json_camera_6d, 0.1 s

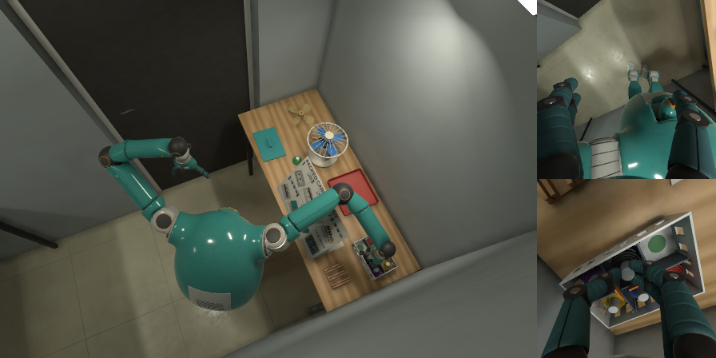R 490 377 1609, -1 37 93, -1 -93 37, 9, tips 0 -14 144, 12 11 146, -12 13 146. L -339 -24 1460, -1 41 91, 99 16 -6, 126, tips 0 75 145, 12 -74 147, -12 -74 147. Base. Camera 1681, 1 -40 -92
{"right": {"position": [0.490, 0.377, 1.609], "rotation": [-1.000, 0.009, -0.013, -0.013, -0.930, 0.367], "gripper": 0.009, "thumb": [0.000, -0.014, 0.144], "index": [0.012, 0.011, 0.146], "middle": [-0.012, 0.013, 0.146]}, "left": {"position": [-0.339, -0.024, 1.460], "rotation": [0.168, -0.900, 0.402, 0.986, 0.157, -0.060], "gripper": 0.126, "thumb": [0.000, 0.075, 0.145], "index": [0.012, -0.074, 0.147], "middle": [-0.012, -0.074, 0.147]}, "base": [0.000, 0.000, 0.000]}

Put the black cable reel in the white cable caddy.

{"right": {"position": [0.490, 0.382, 1.621], "rotation": [-1.000, 0.009, -0.012, -0.013, -0.930, 0.368], "gripper": 0.000, "thumb": [0.000, 0.003, 0.136], "index": [0.012, -0.002, 0.140], "middle": [-0.012, 0.000, 0.140]}, "left": {"position": [-0.339, -0.024, 1.461], "rotation": [0.168, -0.900, 0.402, 0.986, 0.157, -0.060], "gripper": 0.126, "thumb": [0.000, 0.075, 0.145], "index": [0.012, -0.074, 0.147], "middle": [-0.012, -0.074, 0.147]}, "base": [0.000, 0.000, 0.000]}
